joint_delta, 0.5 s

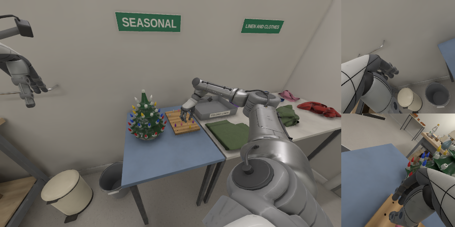R joints 44 83 -41 79 126 -82 -79, 567 -541 115, 1 0 -100, 14 99 1, 23, tips 15 31 134, 25 70 136, 6 70 135, -11 44 71. L joints 105 51 -59 86 -101 96 -124, 629 72 443, 0 0 -100, -100 0 0, 104, tips 9 10 133, 25 -112 135, 6 -113 135, -11 -113 131. Torso joints 667. Base. Head -37 33. Camera 127 -57 586, 66 -51 -55, -61 -80 0

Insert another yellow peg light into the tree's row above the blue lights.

R496451500388471446407499t500500500i500500500m500499500r500500500 L497501500504499499503500 T503 B500500500
